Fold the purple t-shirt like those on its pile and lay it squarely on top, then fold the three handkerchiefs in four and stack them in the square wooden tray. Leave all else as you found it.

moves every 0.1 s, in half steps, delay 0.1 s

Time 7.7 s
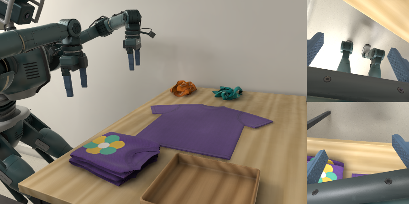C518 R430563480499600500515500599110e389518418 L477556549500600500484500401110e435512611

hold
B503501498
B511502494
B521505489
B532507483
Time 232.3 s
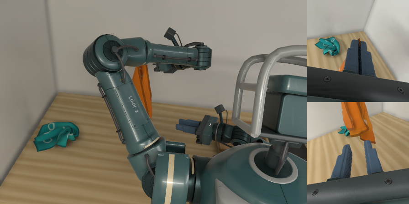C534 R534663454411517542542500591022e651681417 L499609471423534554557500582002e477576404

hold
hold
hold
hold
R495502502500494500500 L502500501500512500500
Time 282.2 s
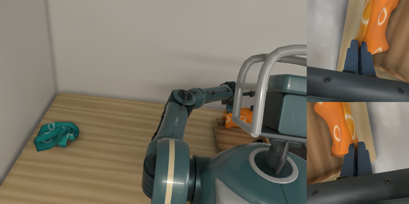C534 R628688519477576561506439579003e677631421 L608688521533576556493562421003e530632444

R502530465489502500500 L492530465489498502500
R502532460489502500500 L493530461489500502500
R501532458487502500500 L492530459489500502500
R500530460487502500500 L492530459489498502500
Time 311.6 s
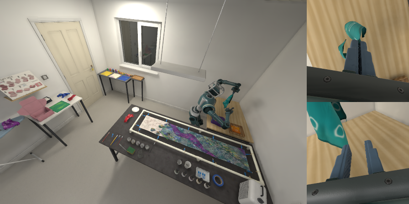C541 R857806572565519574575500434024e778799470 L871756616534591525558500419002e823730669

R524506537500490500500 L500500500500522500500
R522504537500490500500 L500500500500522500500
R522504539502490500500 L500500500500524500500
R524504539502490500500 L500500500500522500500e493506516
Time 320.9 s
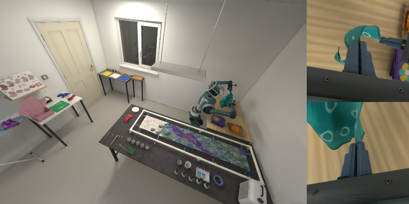C541 R862806590541563566586497449002e798766492 L866763621540586468450491414002e816755695

R477486477486496507500 L496514506498530498500
R477486475486498509500 L498516506496532498500
R479484477484498509500 L496516506496532498500
R479484479484498509500 L494516504498530498500
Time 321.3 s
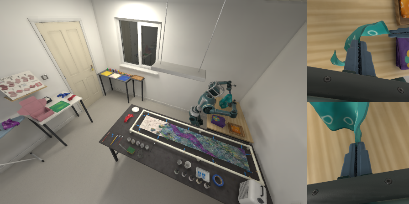C541 R856802585535574558587496452002e795759490 L865766623532584457429491430002e814763699

R479484479484498509500 L494516502498530496500
R479484477486498509500 L496518500496532496500
R479480479484498509500 L496520500496532496500
R479480481484496509500 L494520502496530498500
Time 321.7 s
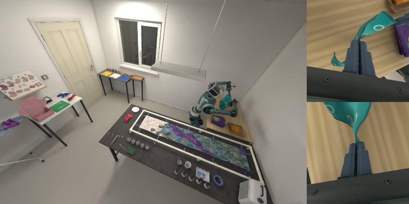C541 R852798580529582549588497453002e794754490 L864770623524582448415492448002e813767701

R479480483484496507500 L494520502498530498500
R479482481486498507500 L496520500498532498500
R479482481486498509500 L494520500496532496500
R479482483484498509500 L494520500496530496500
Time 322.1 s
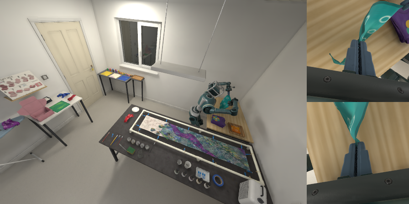C541 R847794576523589540590497456002e792749492 L863774623513580442405493470002e812770702

R481482485484498509500 L494518500498530498500
R481482485484498509500 L494518500498532498500
R481484485486496509500 L492518498496532496500
R481484487484496507500 L492516498496532496500
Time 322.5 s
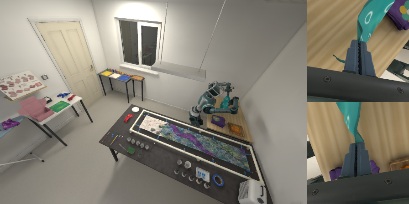C541 R843790572516594529591498458002e792744495 L862778622500579439400495492002e813771702

R483486487484498509500 L492516496498530498500
R483486487484498509500 L490516494498532498500
R483484487486498509500 L490516492496532496500
R482484489486498507500 L490516492496532496500e506488494
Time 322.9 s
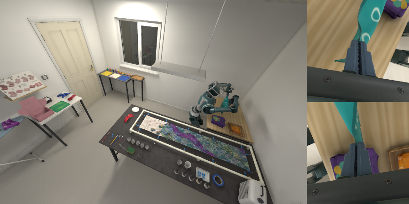C541 R839787570509598518591499459002e791741498 L860782621488578438401497516002e814770700

R482484489484498507500 L490516492498530498500
R482486489484498509500 L490514492498530496500
R486488491488498507500 L490512494498526498500
R492494496494498504500 L494506496498514498500
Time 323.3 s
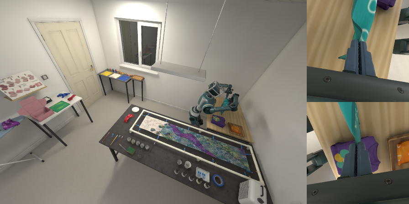C541 R836784568504600508592500460002e791738501 L858784620477577440406500535002e816768699

R496498498498498502500
R500500500 L500500500500500500500
hold
hold
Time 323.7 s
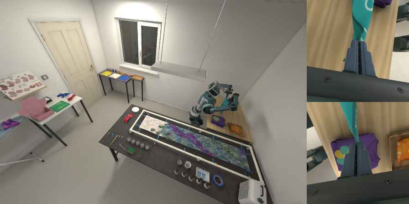C541 R836783567503600507592500461002e791737502 L857785619475577441408500539002e817768698

hold
hold
hold
hold
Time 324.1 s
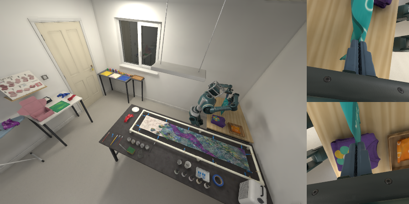C541 R836784567503600507592500461002e791737502 L857785619475577441408500538002e817768698

hold
hold
hold
hold
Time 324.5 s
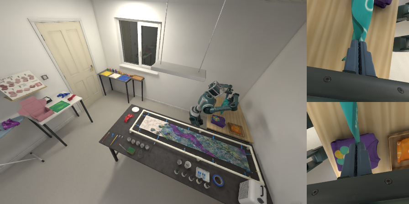C541 R836784567503600507592500461002e791737502 L857785619475577441408500538002e817768698

hold
hold
hold
hold
hold
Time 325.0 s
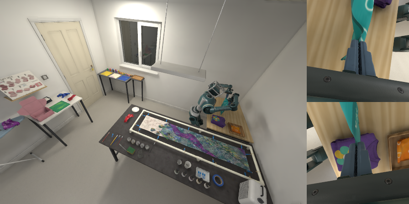C541 R836784567503600507592500461002e791737502 L857785619475577441408500538002e817768698

R486512501 L488514507496500502500
R472522505e490496490 L475528513490500504500
R470526505 L473532515488500505500
R478526503 L482530511488502505500
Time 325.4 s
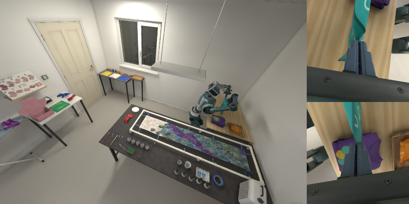C541 R832787568503600507592500461002e790737501 L854789621474573437408500538002e814771701

R488528499 L490530508490502506500
R494528500 L494532504490500506500
R500528498 L502530500492500504500
R508530496 L510530496494500502500
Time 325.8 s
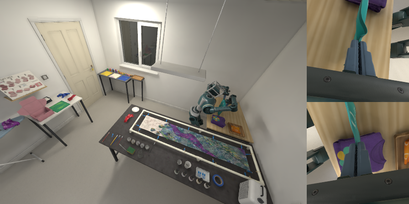C541 R829793568503600507592500461002e790739499 L852796622471567431408500539002e809777704

R518528491 L518528491496500502500
R526524489 L524526489496500502500
R531520487 L531520487
R535514485 L537514486
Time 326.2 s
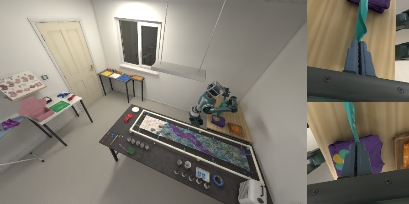C541 R835799566502600507592500461002e792742499 L857801620470564429408500539002e812776702

R541510482 L543510482
R547510480 L547510480
R551510478 L549510480e541474468
R551512478 L551512478e539474466
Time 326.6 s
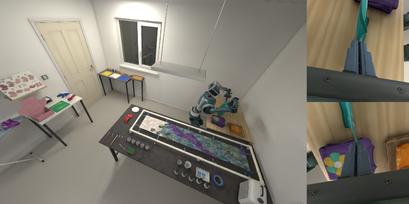C541 R844801562502600507592501461002e795746500 L867804616470564429408499539002e820771696

R551516478 L551516478502500498500
R551524478 L551524480
R553530478 L551530478502500498500
R553536478 L551536478502500498500
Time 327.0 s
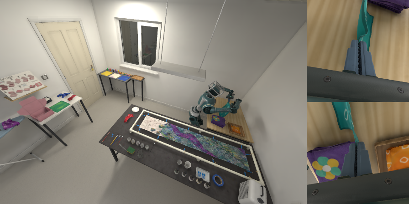C541 R855806557502600507592501461002e798751502 L878808612470565430408500539002e829768688

R553538476 L551538478504498498500e540514458
R551538476 L551540478504498498500e538524458
R549538480 L549540480504500498500e534522455
R547540480 L547538480504500498500e532522453
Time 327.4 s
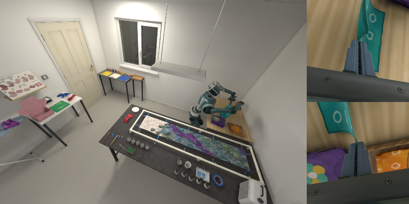C541 R866814553502600507592501461002e802758507 L889817607471567432408500539002e838772678

R547540480 L547540480504500496500e532528451
R545542480 L547542482504500496500e532536449
R545544482 L545542482504500498500e528530443
R541540482 L539542484504498498500
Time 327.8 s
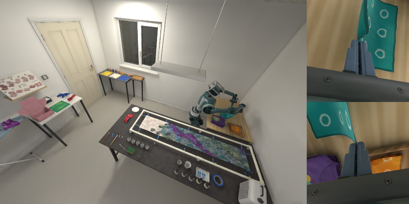C541 R876823548502600507592501461002e806766514 L899826603472570434408500539002e845778667

R524526489 L522526489
L508508496502500498500
hold
hold
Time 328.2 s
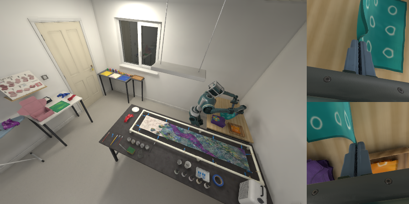C541 R879826547503600507592500462002e807769517 L902829601473571435408500539002e847780662

hold
hold
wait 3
R500518502498500498500 L500516502
R500534502 L500532504500500498500
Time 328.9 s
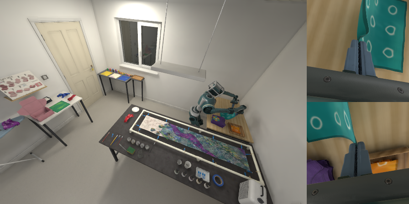C541 R879826547503600507592500461002e807769517 L902829601473571435408500539002e846780663

R498540504498500498500 L498538504500500496500
R498532504 L496530504
R494524506498500496500 L494522504500500496500
R492516506 L494514504500500496500
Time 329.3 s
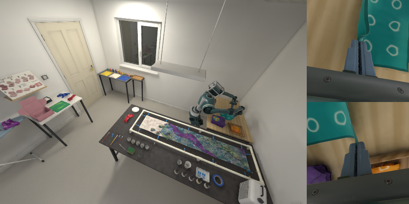C541 R879834548504600505592498461002e807772515 L901836602474571435408502539002e846783664

R490504506498500492500 L490508506500500492500
R486498507497500488500 L484502507499500488500
R478496509495500488500 L478496509497500488500
R474498511495500488500 L476496511497500488500
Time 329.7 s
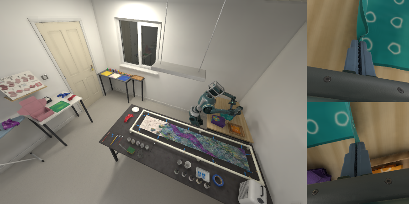C541 R876835549511599503592491461002e805769509 L898838603479573434408509539002e842783672

R471498513495500488500e487466477 L473498513499500488500e474488545
R469498513495500488500 L471498513499500488500e470490545
R469500513495500488500 L471502513497500486500e472492543
R469506513495500486500 L471506513497500486500e468496541
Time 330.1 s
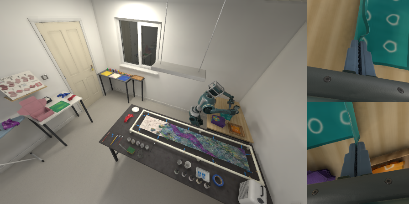C541 R870835552520598499591482462002e803763505 L893837606485573434409516538002e838781679

R467512515493500484500 L469510513499500486500
R465516515493500484500 L469514513499498488500
R465520515493500486500 L469518513497498488500
R467520515495500486500 L469518513497500486500
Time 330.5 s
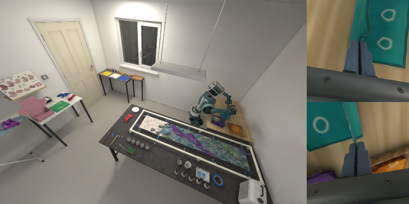C541 R862838555532594494587468463002e801757503 L886840609494573432411527537002e829781690

R465524517495500488500 L471520513499500488500
R465524515495500488500 L471522513498500490500
R467528515495500488500 L471526513498500490500
R469530515495500488500 L471526513498500490500
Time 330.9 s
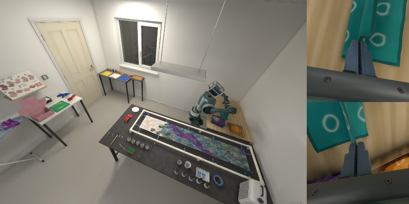C541 R855842558541590490584458465002e801756506 L880844611501572431414536536002e822782695

R469532513494500490500 L471528513500498490500
R472532511496500490500 L474526511500498492500
R474532511496500492500 L476526509498500494500
R476530511496500494500 L480526509498500496500
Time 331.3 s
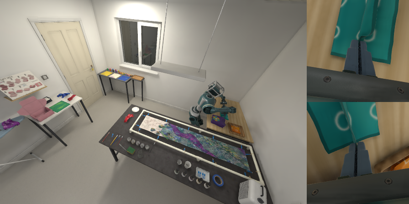C541 R849849561549587488580450466002e803758510 L874850614507572430416542535002e817783699

R478530511498500496500 L482526509
R482526507498500496500 L484522509500500498500
R490516504 L490514504
R496506502 L496504500
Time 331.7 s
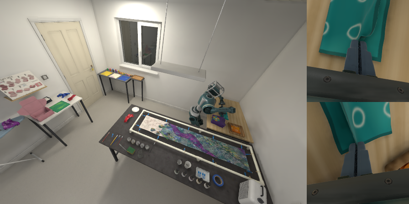C541 R844855563551585486578447467002e805761513 L870855616508571430417544535002e815783700

hold
hold
hold
R498504500 L500504502
R496510502 L498508502
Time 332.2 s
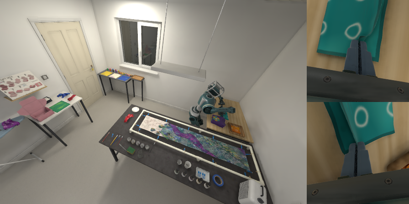C541 R844855563551585486578447467002e805762513 L870855615508571430417544535002e815783700

R494514504 L496510502
R494512504 L496508502
R494512502 L496508502
R494510502 L496508502
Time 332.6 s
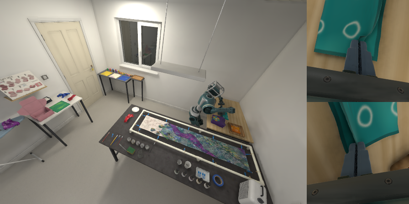C541 R843858563551585486578447467002e805764513 L869857616508571430417544535002e815784700

R496506502
hold
hold
hold
R500500498500500500510 L500500500500500500507
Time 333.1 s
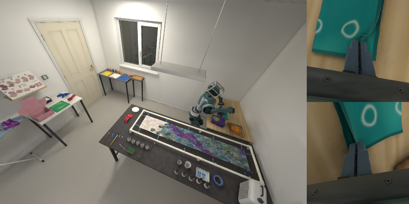C541 R842859564551585486578447467002e806764514 L869858616508571430417544535002e815784700

R500500498500500500507
hold
hold
R502500500500500500509 L500500500500500500508
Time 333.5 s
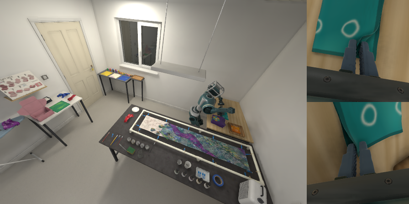C541 R842859563551585486578447467007e806764514 L869858616508571430417544535008e815784700

hold
hold
hold
R496500502 L498500502
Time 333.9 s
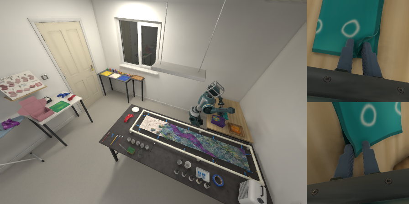C541 R842859563551585486578447467016e806764514 L869858616508571430417544535016e815784700

R490498504 L496500508
R484496505e500492508 L491498518
R478494507 L487496525
R476494509 L485496527500500500503
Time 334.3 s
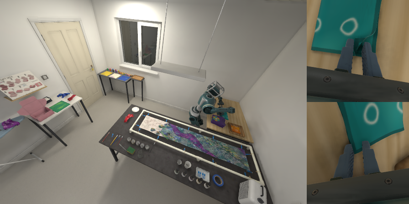C541 R840859564552585486578447467016e806763514 L867858619508571430417544535016e814784701

R478492509 L485496525500500500503
R482488507500500500506 L487492521502500500503
R488482505 L491484518508498502500
R492472506500500500505 L493476514514496505504
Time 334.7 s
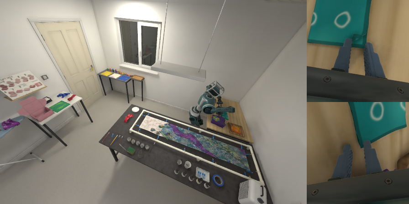C541 R835856566552585486578447467022e805761515 L864856624508573432417542535022e808782705

R494462506 L493468514516494505500
R496454506500500500504 L494462512514494505504
R498448506 L494456510514494505500
R500458504 L496462506510496502500
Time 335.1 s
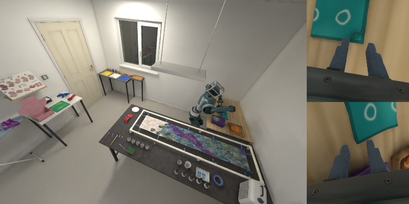C541 R834848567552585486578447467030e804757514 L863849626508579439414536536030e805781706

R500480502
R500496500 L500498500502500500500
hold
hold
